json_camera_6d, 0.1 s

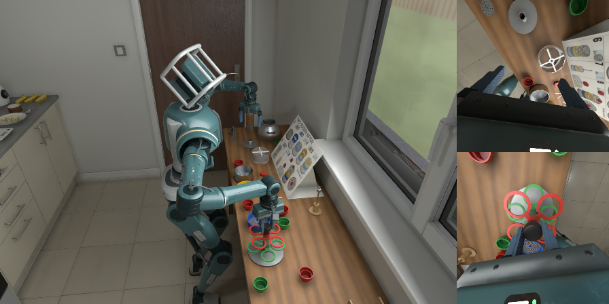R 152 297 1241, 1 85 53, -93 21 -31, 35. L 125 -172 1829, 2 84 53, 83 28 -48, 110. Base. Camera 1057, -3 -85 -53
{"right": {"position": [0.152, 0.297, 1.241], "rotation": [0.373, 0.489, -0.789, -0.928, 0.208, -0.310], "gripper": 0.035}, "left": {"position": [0.125, -0.172, 1.829], "rotation": [0.556, -0.456, 0.695, 0.831, 0.280, -0.481], "gripper": 0.110}, "base": [0.000, 0.000, 0.000]}

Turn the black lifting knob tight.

{"right": {"position": [0.152, 0.297, 1.242], "rotation": [0.189, 0.522, -0.832, -0.982, 0.112, -0.153], "gripper": 0.032}, "left": {"position": [0.125, -0.172, 1.829], "rotation": [0.556, -0.456, 0.695, 0.831, 0.280, -0.481], "gripper": 0.110}, "base": [0.000, 0.000, 0.000]}
